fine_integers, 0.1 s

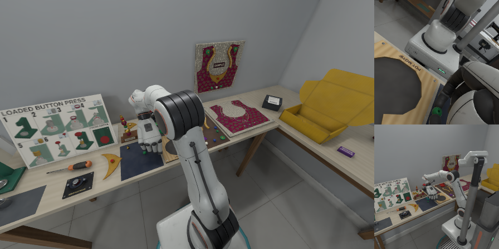R 480 67 16, -3 1 -100, -100 6 3, 3, tips 24 48 154, 25 84 156, 9 62 95, -14 58 85, -30 57 77. Base. Camera 16 119 595, 67 -34 -66, -45 -89 0
47980,6708,1561,21473,-22690,-371,302,2439,4831,15402,2547,8351,15624,934,6176,9516,-1392,5750,8522,-2990,5712,7673,0,0,0

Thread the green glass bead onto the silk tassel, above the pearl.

47999,6691,3444,21440,-22678,-385,0,2494,5300,15224,2599,7928,15430,933,6173,9112,-1388,5844,8121,-2956,5765,7458,2,-1,0
